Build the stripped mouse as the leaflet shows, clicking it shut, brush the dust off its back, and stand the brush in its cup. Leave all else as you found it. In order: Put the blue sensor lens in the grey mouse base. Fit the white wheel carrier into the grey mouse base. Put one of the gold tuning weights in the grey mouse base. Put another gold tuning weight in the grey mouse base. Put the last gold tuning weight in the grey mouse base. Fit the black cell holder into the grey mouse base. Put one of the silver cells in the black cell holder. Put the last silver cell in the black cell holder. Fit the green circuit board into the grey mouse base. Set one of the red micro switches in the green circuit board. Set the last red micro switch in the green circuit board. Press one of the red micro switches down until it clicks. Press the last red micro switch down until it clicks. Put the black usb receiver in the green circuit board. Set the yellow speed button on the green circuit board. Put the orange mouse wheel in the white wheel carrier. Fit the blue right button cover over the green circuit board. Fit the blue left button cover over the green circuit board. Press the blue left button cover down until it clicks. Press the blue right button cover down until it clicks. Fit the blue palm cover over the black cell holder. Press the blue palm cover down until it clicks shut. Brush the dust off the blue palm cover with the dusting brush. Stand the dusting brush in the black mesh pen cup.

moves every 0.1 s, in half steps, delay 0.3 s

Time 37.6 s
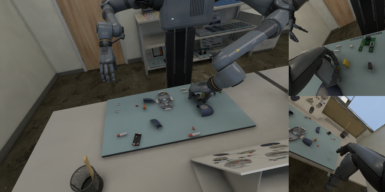C539 R443590413500600500496500400096t517487622i529606624m506607625r482607621e434527525 L547623379496600504575505434002t517467607i525441609m506456575r487460566e628543409

Lt500501500i500501499
Lt501498499i500502498m500500498r500500499
Lt501497498i500503497m500500497r500500497
L500500500t501496498i500504498
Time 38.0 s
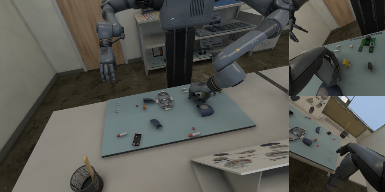C539 R443590413500600500496500400096t517487622i529606623m506607625r482607621e434527525 L546623379496600504575505434000t517466608i525445610m506456575r487460566e628543409

L500492500m500500497r500500497
L497484500m500500497r500500497
L484476507500506500500m500500497
L468472516500512500500m500500497r500500497
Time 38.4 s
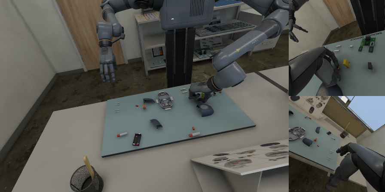C539 R443590413500600500496500400096t517487622i529606624m506607625r482607621e434527525 L547623379497600504575505434000t517466607i525446608m506456572r487460564e628543409

L445472524500520500500e457490483
L427476532500526500500m500500497r500499498e438492481
L415482537500528500500e421498481
L414488539500530500500
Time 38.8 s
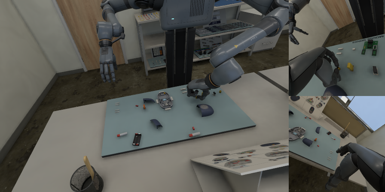C539 R443590413500600500496500400096t517487622i529606624m506607625r482607621e434527525 L543619381497600504572505431000t517466607i525446609m506456569r487460561e627542408

L414490539500530500500m500499499r500499499
L414494539499530501500
L417500539499530501500
L424506534500528500500e401500515
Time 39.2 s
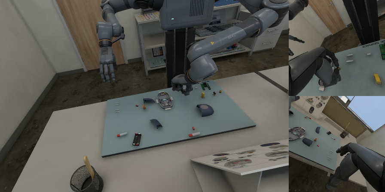C539 R443590413500600500496500400096t517487622i529606623m506607625r482607621e434527525 L526615388498600505557505418000t517466607i525446609m506456566r487459559e611541404

L442514524500520500500
L466520514499512501500
L487518507
L499512501
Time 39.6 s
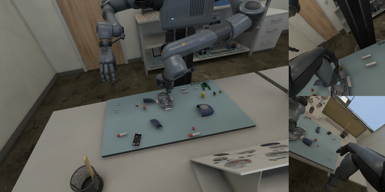C539 R443590413500600500496500400096t517487622i529606624m506607625r482607621e434527525 L508615396499600505537505407000t517466607i525446609m506455565r487458558e590542405

L501506499
hold
hold
L500500500
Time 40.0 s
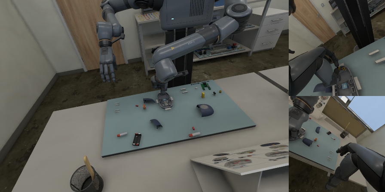C539 R443590413500600500496500400096t517487622i529606623m506607625r482607621e434527525 L504618398498600505532505405000t517466607i525446609m506455565r487458558e583544408

hold
hold
L503500500499500501500
L503502500497500506500
L503506500
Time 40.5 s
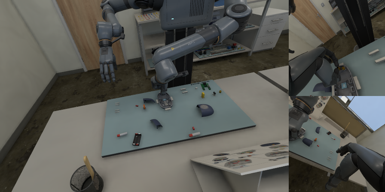C539 R443590413500600500496500400096t517487622i529606623m506607625r482607621e434527525 L504619398498600505532505405000t517466607i525446609m506455565r487458558e583544408

L500510500
L499508501
L499506501
hold
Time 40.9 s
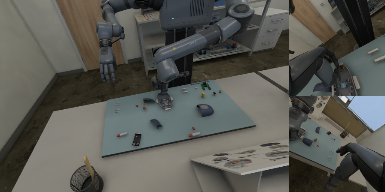C539 R443590413500600500496500400096t517487622i529606624m506607625r482607621e434527525 L504619398496600503532504405000t517466607i525446609m506455565r487458558e585545407

L500502500
L500502500
L500504500
hold
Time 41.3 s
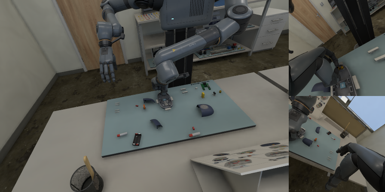C539 R443590413500600500496500400096t517487622i529606624m506607625r482607621e434527525 L504621398496600503532505405000t517466607i525446609m506455565r487458558e585545408

hold
hold
L501500501
L501502501497500500500
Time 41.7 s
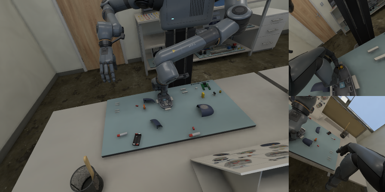C539 R443590413500600500496500400096t517487622i529606623m506607625r482607621e434527525 L504621398496600503532505405000t517466607i525446609m506455565r487458558e584546408

L500504500
L500504500
L500502500499500501500
hold
hold
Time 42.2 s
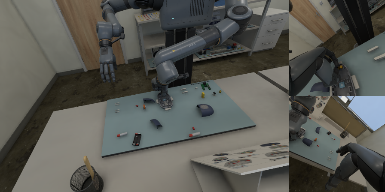C539 R443590413500600500496500400096t517487622i529606624m506607625r482607621e434527525 L504622398496600502532503405000t517466607i525446609m506455565r487458558e585546408

hold
Lt500498499i500502499
Lt500499500i500501500
Lt500501500i500499500
Lt500502500i500498500
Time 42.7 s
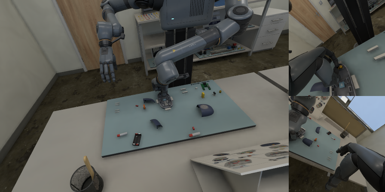C539 R443590413500600500496500400096t517487622i529606623m506607625r482607621e434527525 L504622398495600501532503405000t517466607i525446609m506455565r487458558e585546408

Lt500503500i500497500
Lt500506500i501492500m500501504r500501503
Lt501503500m500500506r500501505
Lm500501507r500501506
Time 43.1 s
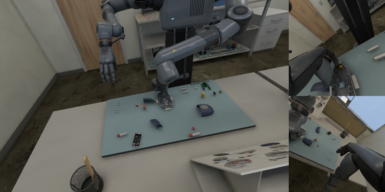C539 R443590413500600500496500400096t517487622i529606624m506607625r482607621e434527525 L504622398495600501532503405000t517467607i525445609m506455565r487458558e585546408

Lm500500505r500501505
Lm500500504
L503492500m500500502r500500502
L508478500
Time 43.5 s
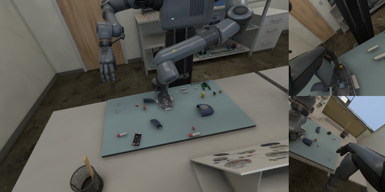C539 R443590413500600500496500400096t517487622i529606624m506607625r482607621e434527525 L504622398495600501532503405007t517471607i525438609m506456571r487459563e585546408

L528468497501494499500r500500501
L558466493501488499500e578480475
L582472491501484499500e605478480
L595480490501482499500e612482489
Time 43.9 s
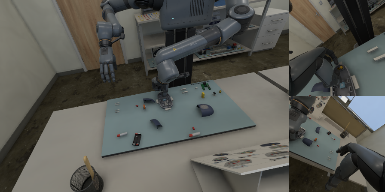C539 R443590413500600500496500400096t517487622i529606623m506607625r482607621e434527525 L504620398495600501532503405007t518471607i525437609m506456574r487460566e587545407

L598488489501480499500e609486501
L598492489501480499500e605486508
L598496489504480499500e599486516
L599500488504480499500e591488522
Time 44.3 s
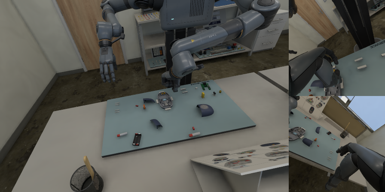C539 R443590413500600500496500400096t517487622i529606623m506607625r482607621e435527525 L520614396496600501542503409007t518471607i525437609m506456574r487460567e607541403

L597502487501480499500e589486529
L598504489501480499500e582488533
L598506489503480497500e577484536
L596510488501480499500e572482541
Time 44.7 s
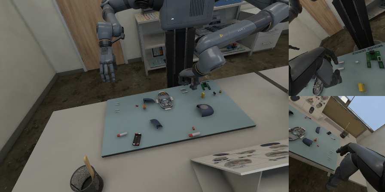C539 R443590413500600500496500400096t517487622i529606624m506607625r482607621e434527525 L541613394496600502556504417007t518471607i525437609m506456574r487460567e629538407

L592516490503482500500e561488541
L586522490503484500500e550494538
L568526491501486499500e534498528
L541526496501492499500
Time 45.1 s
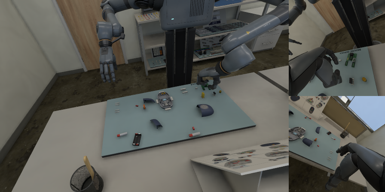C539 R443590413500600500496500400096t517487622i529606623m506607625r482607621e434527525 L562614392497600502567504426007t518471607i525437609m506456574r487460567e646534415

L520522497501496499500
L507514499
L500508500
L500504500
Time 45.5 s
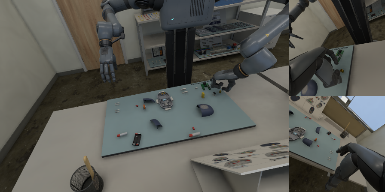C539 R443590413500600500496500400096t517487622i529606623m506607625r482607621e434527525 L577619390496600503574505433007t518471607i525437609m506456574r487460567e654534421

hold
hold
hold
L499506501
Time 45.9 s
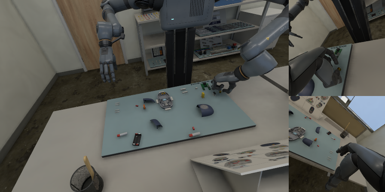C539 R443590413500600500496500400096t517487622i529606623m506607625r482607621e434527525 L578621390497600503575505434007t518471607i525437609m506456574r487460567e653535422

L499510501499500501500
L499510501
hold
hold
hold
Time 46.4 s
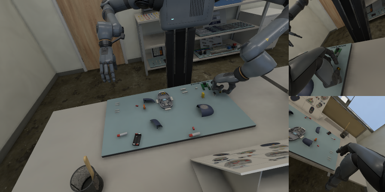C539 R443590413500600500496500400096t517487622i529606623m506607625r482607621e434527525 L577623390496600503575505434007t518471607i525437609m506456574r487460567e653536422

Lt500495500i500505500
hold
L500500500i500505500
Lt500498500i500505500
Lt500498500i500505500
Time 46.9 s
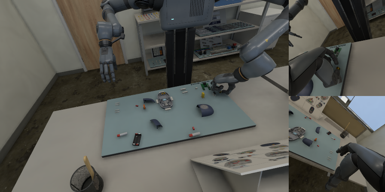C539 R443590413500600500496500400096t517487622i529606623m506607625r482607621e434527525 L577623390496600503575505434004t518469607i525439609m506456574r487460567e653536422

Lt500498500i500505500
Lt500501500i500501500
Lt500498499i500502498m500500499r500500499
Lt501497498i500503497m500500497r500500497
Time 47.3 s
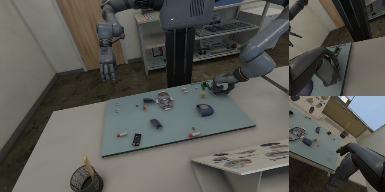C539 R443590413500600500496500400096t517487622i529606624m506607625r482607621e434527525 L577623390496600503575505434000t518466608i525445609m506456574r487460567e653536422

Lt501495498i500504498
L500496500m500500497r500500497
L500490500t500498500i500503499m500500497r500500497
L493480501500502500500m500500497
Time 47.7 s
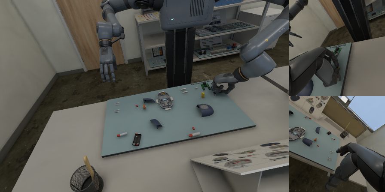C539 R443590413500600500496500400096t517487622i529606624m506607625r482607621e434527525 L577623390496600503575505434000t518465607i525445609m506456573r487460565e653536422

L480472503500504500500r500499498
L458468503500508500500
L432468506500514500500e460498466
L415474509500516500500e446502458
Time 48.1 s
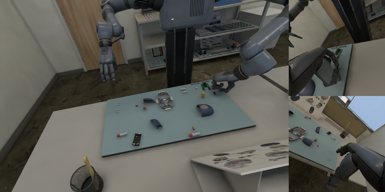C539 R443590413500600500496500400096t517487622i529606624m506607625r482607621e434527525 L576620390496600503574505433000t517466608i525445609m506456569r487460561e654535422

L407480509500518500500e435506455
L402484511500520500500
L402486511500520500500
L402490511500518500500
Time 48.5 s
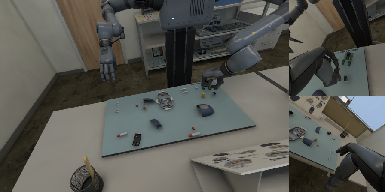C539 R443590413500600500496500400096t517487622i529606623m506607625r482607621e434527525 L561614392497600503567505426000t517466608i525446609m506456569r487459561e646534416

L400492511500518500500
L400496511500520500500e401508475
L401498512499520501500e399504482
L402500511499520501500e394506491
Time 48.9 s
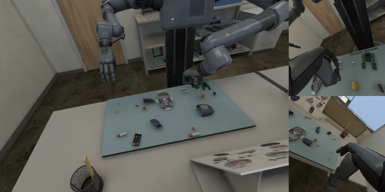C539 R443590413500600500496500400096t517487622i529606623m506607625r482607621e434527525 L540612394498600504556505417000t517466608i525446609m506456569r487459561e629538407

L402504511500518500500t501496498i500503498e388510502
L405510510500518500500i500504498m500500499e383510511
L412518509499518501500r500500499
L431522508499514501500t501495498m500500498r500499498
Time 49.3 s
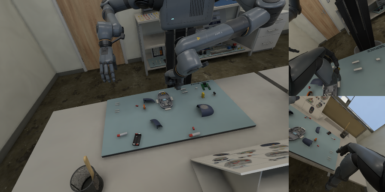C539 R443590413500600500496500400096t517487622i529606623m506607625r482607621e434527525 L519611396498600505543505410000t517466608i525446609m506456569r487459561e607540403

L459526504
L484524502499502501500m500499498
L499516499t501496499r500500499
L501508499t501497499i500503498m500499500r500501500
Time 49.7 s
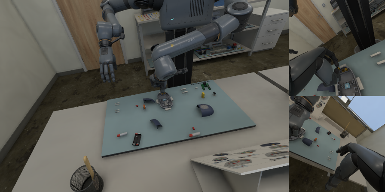C539 R442591413500600500496500400096t517487622i529606623m506607625r482607621e434527525 L502616398499600505532505405000t517465608i525445609m506456567r487458559e583542407

Lm500501502r500501501
Lr500501502
L500500500
hold
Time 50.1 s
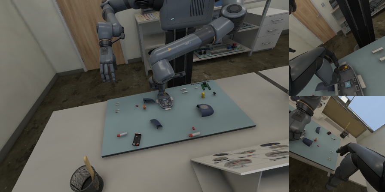C539 R443590413500600500496500400096t517487622i529606623m506607625r482607621e434527525 L501619397498600505532505405000t517465608i525445609m506455566r487458559e579544409

hold
L503500500497500500500
L504502501496500501500
L506506500
L503510500
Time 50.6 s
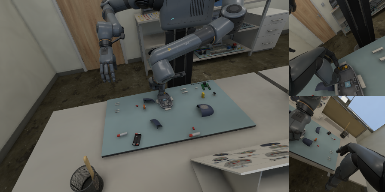C539 R443590413500600500496500400096t517487622i529606623m506607625r482607621e434527525 L501619397498600505532505405000t518465608i525445609m506456568r487459560e579544409

L500508500
hold
L499502501
L499502501
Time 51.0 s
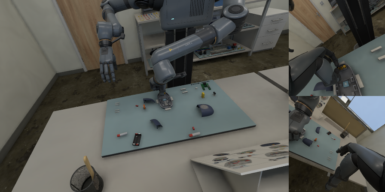C539 R443590413500600500496500400096t517487622i529606623m506607625r482607621e434527525 L502620397498600503532503405000t518465608i525445609m506456568r487459560e581545409

L500504500
hold
L500502500
hold
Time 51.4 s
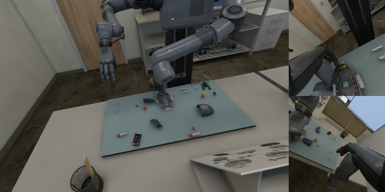C539 R443590413500600500496500400096t517487622i529606624m506607625r482607621e434527525 L501621397498600503532503405000t518465608i525445609m506456568r487459560e580545409

hold
L500502500
L500504500
L500504500
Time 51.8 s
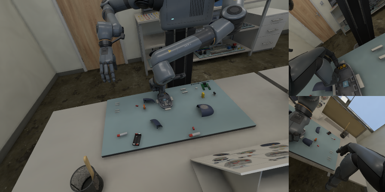C539 R443590413500600500496500400096t517487622i529606623m506607625r482607621e434527525 L501621397498600503532503405000t518465608i525445609m506456568r487459560e580545409

L501504499
L500502500499500501500
hold
hold
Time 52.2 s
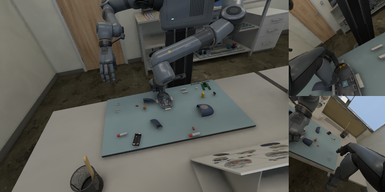C539 R443590413500600500496500400096t517487622i529606623m506607625r482607621e434527525 L501622397498600503532503405000t518465608i525445609m506456568r487459560e580545409

hold
hold
hold
hold
hold
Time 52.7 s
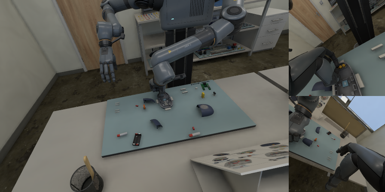C539 R443590413500600500496500400096t517487622i529606623m506607625r482607621e434527525 L501622397497600502532503405000t518465608i525445609m506456568r487459560e580546409

hold
hold
hold
hold
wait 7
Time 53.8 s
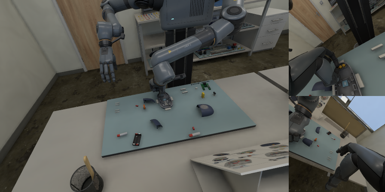C539 R443590413500600500496500400096t517487622i529606623m506607625r482607621e434527525 L501622397497600502532503405000t518465608i525445609m506456568r487459560e580546409

hold
hold
hold
hold
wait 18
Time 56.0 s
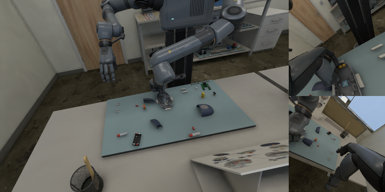C539 R443590413500600500496500400096t517487622i529606623m506607625r482607621e434527525 L501622397497600502532503405000t518465608i525445609m506456568r487459560e580546409

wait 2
Lt500498499i500502499m500500501
Lt500499500i500501500
Lt500501500i500499500m500500499
Lt500502500m500500499
Lt500503500i500498500
Lt500504500i501494500m500500502r500500502
